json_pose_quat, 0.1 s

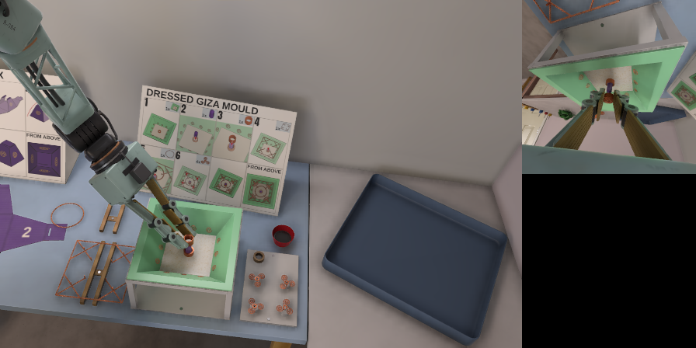R 567 -360 144, -24 -68 -69, 94 -34 0, 22. Camera -108 -509 1126, 68 -2 -73, 9 -99 10
{"arm": {"position": [0.567, -0.360, 0.144], "rotation": [0.226, 0.752, 0.530, -0.319], "gripper": 0.022}}

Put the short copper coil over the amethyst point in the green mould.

{"arm": {"position": [0.567, -0.360, 0.140], "gripper": 0.019}}
